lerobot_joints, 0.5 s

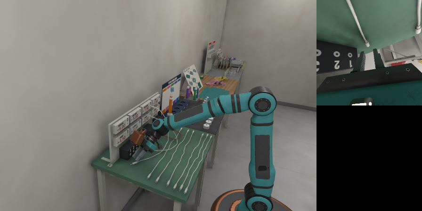R joints 5 6 115 59 42 -92, 775 71 44, 50 54 -68, -73 68 0, 24. Base. Camera 470 1011 795, 18 -90 -39, -97 -22 5
{"j1.pos": 4.6, "j2.pos": 6.3, "j3.pos": 115.1, "j4.pos": 59.1, "j5.pos": 42.0, "j6.pos": -91.9, "grip.pos": 22, "forward.pos": 0.0, "left.pos": 0.0, "turn_left.pos": 0.0}

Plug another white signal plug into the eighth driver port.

{"j1.pos": 4.6, "j2.pos": 7.6, "j3.pos": 116.9, "j4.pos": 62.2, "j5.pos": 40.1, "j6.pos": -95.7, "grip.pos": 22, "forward.pos": 0.0, "left.pos": 0.0, "turn_left.pos": 0.0}
